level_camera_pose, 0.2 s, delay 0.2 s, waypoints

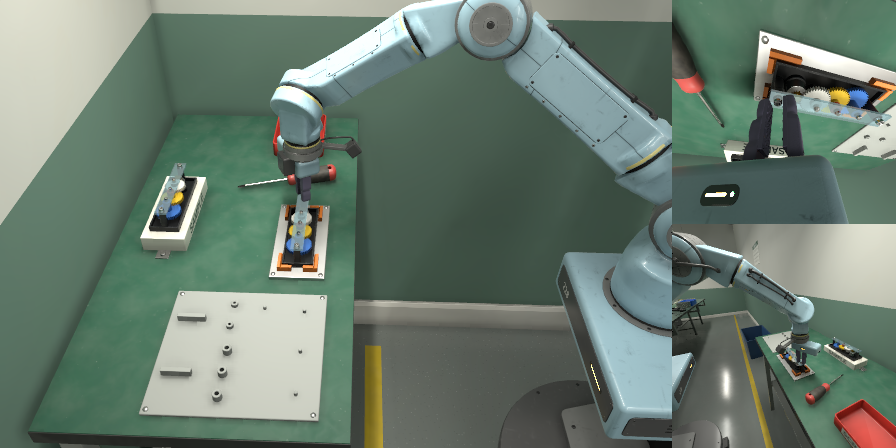R -57 680 893, 0 100 0, 43 0 -90, 13. Base. Camera 741, 0 65 76, 100 0 0
R486670473500600500543500410013 B500500500

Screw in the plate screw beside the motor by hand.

R487670474500600500597500476013
